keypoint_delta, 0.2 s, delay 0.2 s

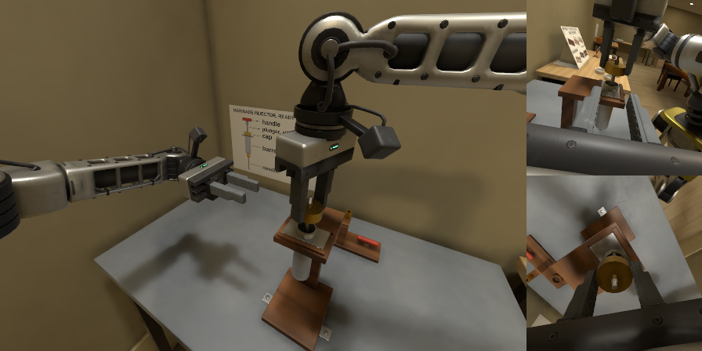R 72 197 256, 0 100 0, -78 0 -62, 42. L -31 209 321, 85 0 -52, -52 0 -85, 34. Base. Camera 506, 0 48 88, 100 0 0

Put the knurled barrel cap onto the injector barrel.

R501531500493500495506500505 B500500500
